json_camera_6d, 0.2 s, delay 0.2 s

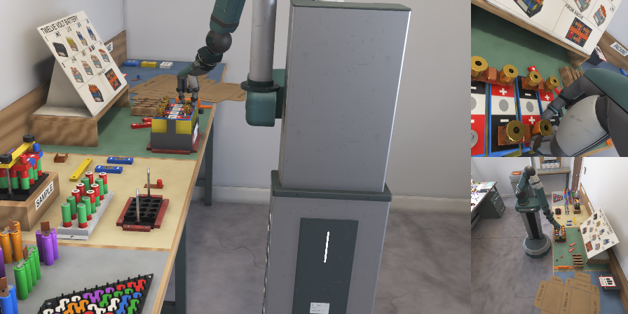R -149 -176 1703, -4 92 39, -73 -29 61, 13, tips 15 27 124, 17 66 126, 7 45 69. Base. Camera 1431, 4 -93 -37
{"arm": {"position": [-0.149, -0.176, 1.703], "rotation": [-0.678, 0.262, -0.687, -0.734, -0.288, 0.615], "gripper": 0.013, "thumb": [0.015, 0.027, 0.124], "index": [0.017, 0.066, 0.126], "middle": [0.007, 0.045, 0.069]}, "base": [0.000, 0.000, 0.000]}

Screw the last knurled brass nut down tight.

{"arm": {"position": [-0.149, -0.176, 1.703], "rotation": [-0.680, 0.263, -0.685, -0.733, -0.288, 0.616], "gripper": 0.000, "thumb": [0.003, 0.038, 0.124], "index": [0.028, 0.056, 0.125], "middle": [0.007, 0.045, 0.069]}, "base": [0.000, 0.000, 0.000]}
